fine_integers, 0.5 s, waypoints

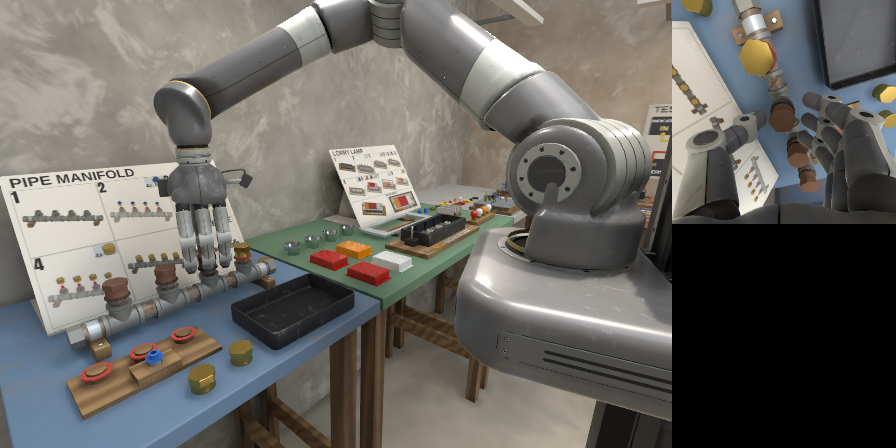R 642 66 960, 0 0 -100, -80 60 0, 47, tips 0 -36 175, 30 32 178, 0 34 178, -30 32 178. Base. Camera 119 510 1199, 45 -85 -27, -89 -47 -1
64238,6599,95964,14041,-28053,25,4653,0,-3586,17459,3035,3201,17764,0,3398,17814,-3034,3202,17761,0,0,0

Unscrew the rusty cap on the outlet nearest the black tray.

64388,6487,96179,-1814,-31326,-28,4543,0,-3538,17521,3034,3177,17728,0,3357,17834,-3034,3278,17774,19,1,-4
